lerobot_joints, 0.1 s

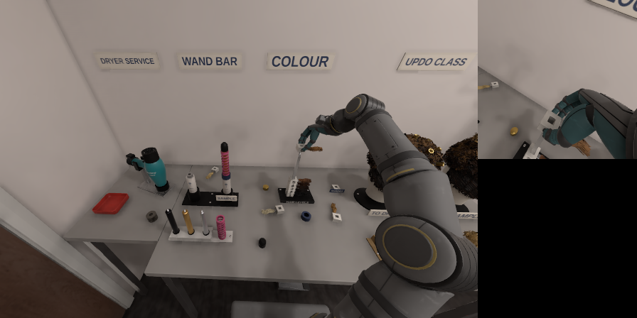R joints 63 29 70 62 -7 69 3, 545 -59 278, 0 37 -93, 100 0 0, 25, tips 13 20 104, 18 58 105, 4 59 105. Torso joints 348. Base. Camera 28 161 577, 82 3 -58, 3 -100 0
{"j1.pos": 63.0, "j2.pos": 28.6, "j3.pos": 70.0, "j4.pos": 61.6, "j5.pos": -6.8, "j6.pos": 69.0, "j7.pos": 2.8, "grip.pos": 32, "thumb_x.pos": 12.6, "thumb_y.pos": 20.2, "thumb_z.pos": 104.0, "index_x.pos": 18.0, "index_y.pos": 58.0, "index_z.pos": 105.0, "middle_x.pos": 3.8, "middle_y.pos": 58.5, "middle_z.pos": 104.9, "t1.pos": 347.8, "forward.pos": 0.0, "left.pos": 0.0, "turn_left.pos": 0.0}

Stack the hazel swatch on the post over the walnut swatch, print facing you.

{"j1.pos": 63.1, "j2.pos": 28.7, "j3.pos": 70.0, "j4.pos": 62.2, "j5.pos": -6.8, "j6.pos": 68.4, "j7.pos": 2.7, "grip.pos": 13, "thumb_x.pos": 13.6, "thumb_y.pos": 32.1, "thumb_z.pos": 101.2, "index_x.pos": 17.6, "index_y.pos": 50.2, "index_z.pos": 103.0, "middle_x.pos": 3.8, "middle_y.pos": 53.9, "middle_z.pos": 103.7, "t1.pos": 347.8, "forward.pos": 0.0, "left.pos": 0.0, "turn_left.pos": 0.0}
